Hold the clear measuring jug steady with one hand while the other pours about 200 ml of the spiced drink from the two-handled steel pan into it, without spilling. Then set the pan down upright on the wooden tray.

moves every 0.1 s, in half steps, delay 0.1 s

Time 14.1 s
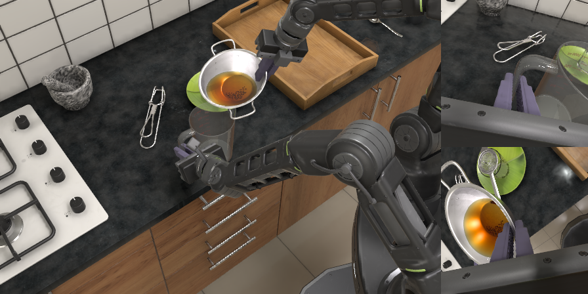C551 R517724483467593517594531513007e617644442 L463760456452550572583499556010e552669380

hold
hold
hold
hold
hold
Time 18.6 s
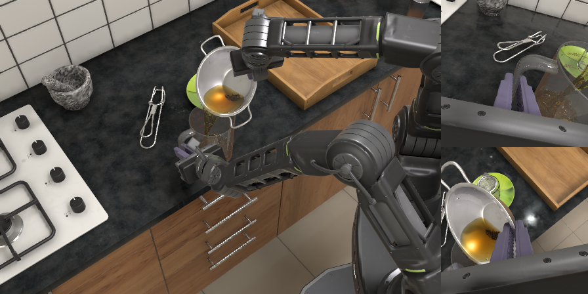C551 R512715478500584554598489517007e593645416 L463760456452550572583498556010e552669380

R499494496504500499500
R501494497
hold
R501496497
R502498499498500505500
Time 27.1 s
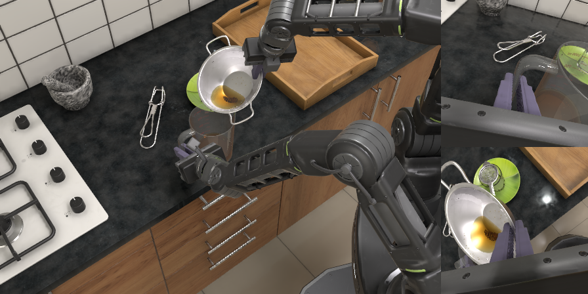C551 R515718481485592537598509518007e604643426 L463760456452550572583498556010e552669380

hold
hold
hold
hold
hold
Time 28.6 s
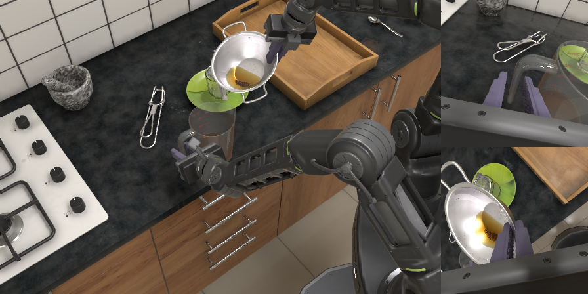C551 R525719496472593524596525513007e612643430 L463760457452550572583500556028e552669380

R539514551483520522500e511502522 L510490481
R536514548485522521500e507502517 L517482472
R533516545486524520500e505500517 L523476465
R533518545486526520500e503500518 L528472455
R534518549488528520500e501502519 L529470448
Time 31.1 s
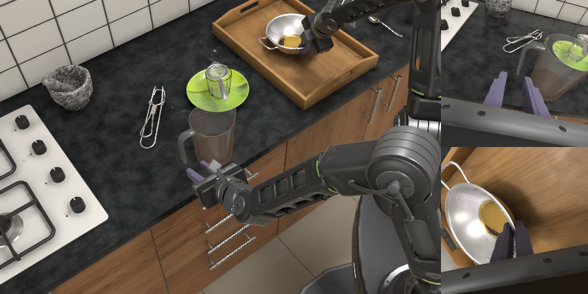C551 R554766558480586547533551421007e605652472 L475748432452550572583500555028e562652361

R501502497
hold
hold
hold
R502498499500498500525
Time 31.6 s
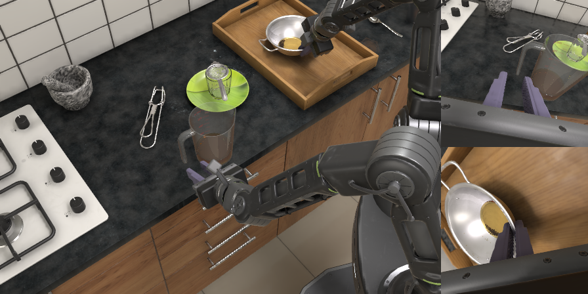C551 R555767558480586548533552421007e605653473 L475748432452550572583500555028e562652361

hold
hold
hold
hold
hold
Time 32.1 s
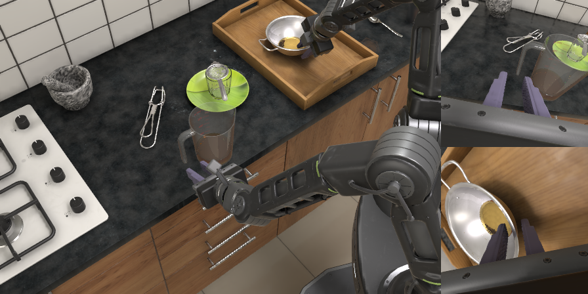C551 R554767558480586547533551421030e606653473 L475749432452550572583500555028e562653361

hold
R501498497
R501496497
R503490492
R506480487
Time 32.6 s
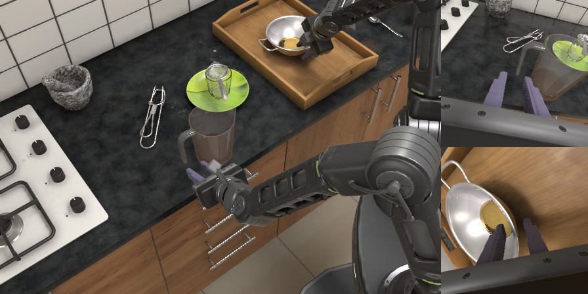C551 R555767557480586547533551421032e605653473 L475748432452550572583500555028e562652361

R509462479
R514448471
R518436463497500499500
R517430457495500498500
R518428452490500497500
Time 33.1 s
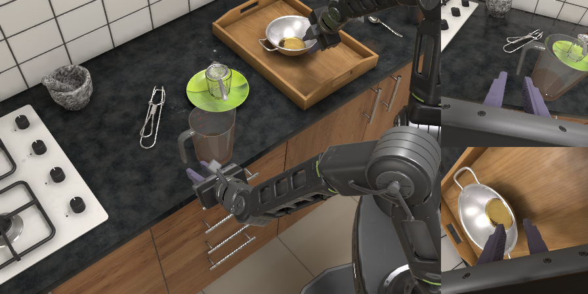C551 R558754550481586547533551421032e604647459 L475748432452550572583500555028e562652361

R520432453487500494500e501486437
R517448466490500495500
R510468477493500498500
R504486488
R503494497
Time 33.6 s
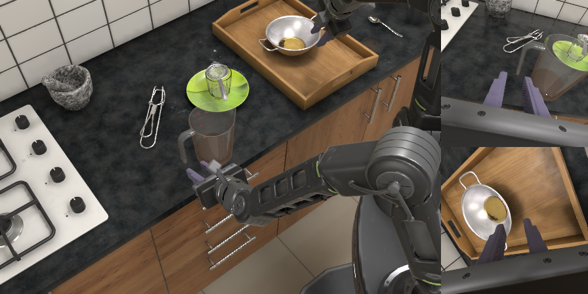C551 R561740541483590540535544417032e604643444 L475748432452550572583500555028e562653362

hold
hold
hold
hold
hold
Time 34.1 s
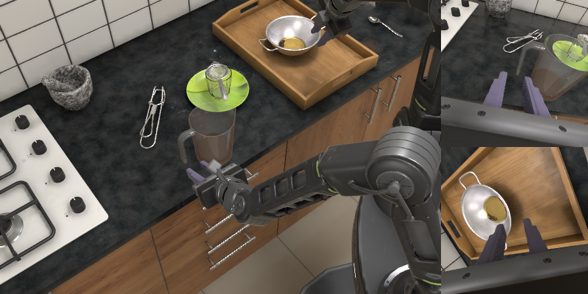C551 R561740541483590540535543417032e604643444 L475748432452550572583500555028e562653362

R501500497
hold
hold
hold
hold
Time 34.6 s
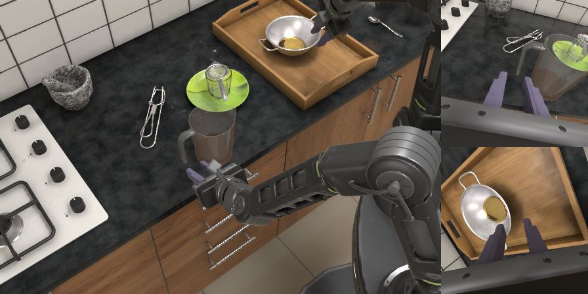C551 R561741541483590540535543417032e604643444 L475748432452550572583500555028e562653362

hold
hold
hold
hold
hold
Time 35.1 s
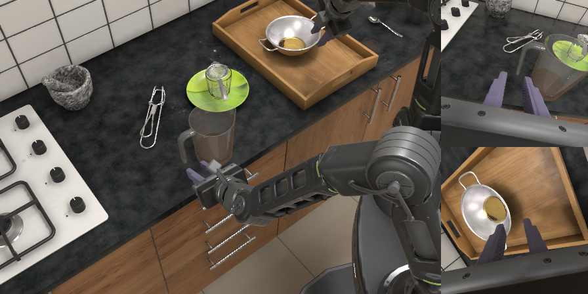C551 R561741541483590540535543417032e604643444 L475748432452550572583500555028e562653362

hold
hold
hold
hold
hold
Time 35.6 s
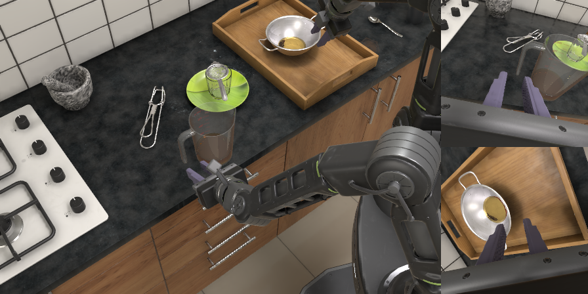C551 R561741541483590540535543417032e604643444 L475748432452550572583500555028e562653362

hold
hold
hold
hold
hold
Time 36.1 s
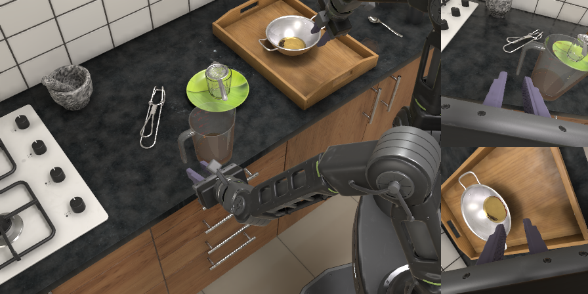C551 R561741541483590540535543417032e604643444 L475748432452550572583500555028e562653362

done
